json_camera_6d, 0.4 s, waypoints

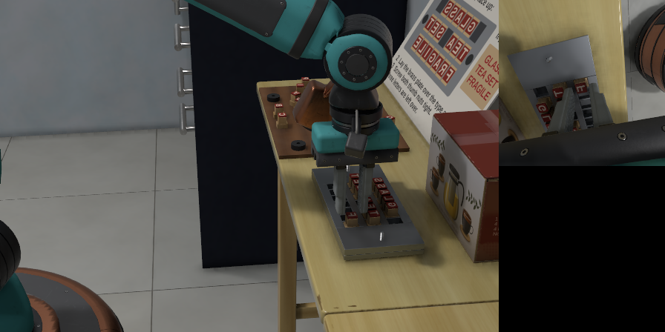R 145 53 1095, 2 89 46, -99 7 -9, 21. Camera 606, -2 -89 -46
{"arm": {"position": [0.145, 0.053, 1.095], "rotation": [0.113, 0.455, -0.883, -0.993, 0.068, -0.092], "gripper": 0.021}}

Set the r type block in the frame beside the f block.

{"arm": {"position": [0.127, -0.052, 1.205], "rotation": [-0.096, 0.458, -0.884, -0.995, -0.027, 0.094], "gripper": 0.024}}
